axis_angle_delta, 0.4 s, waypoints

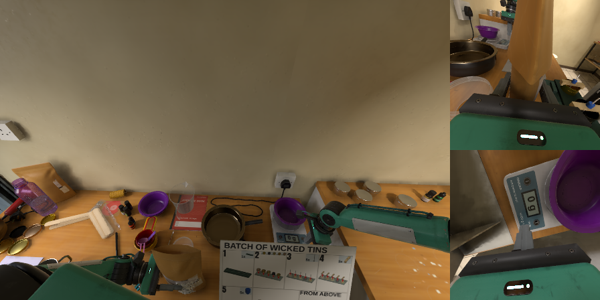R 564 -199 79, -2 14 -99, 99 15 0, 0. L 287 242 93, 29 -94 -19, -95 -30 0, 59. Base. Head 18 38. Camera 137 28 827, 75 24 -62, 31 -95 0

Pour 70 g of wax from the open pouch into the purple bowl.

right position: 0.0 0.0 0.0; rotation: -0.81 -0.51 -0.29 0.2; gripper: 0.0
left position: 0.6 0.1 6.7; rotation: 0.28 -0.22 -0.93 0.3; gripper: 4.9
base: 0.0 0.0 0.0
head: -0.1 0.0
